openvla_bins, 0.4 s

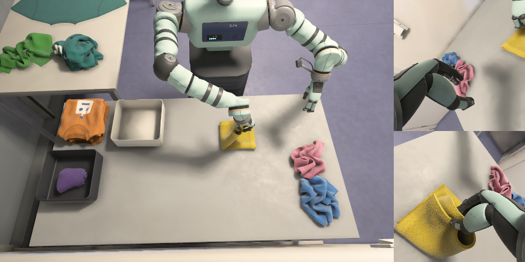R 186 -12 1040, -31 40 86, 95 13 29, 1, tips 14 34 103, 18 47 105, 3 48 104. L 434 -112 961, 3 34 94, 6 -94 34, 39, tips 13 -14 104, 18 -65 105, 3 -65 105. Base. Camera 1797, -3 -42 -91

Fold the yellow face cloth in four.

147 133 139 127 115 134 0 128 128 128 128 128 128 128 128 128 128 128 128 128 128 128 123 128 128 128 128 128 128 128 128 128 128 128 128
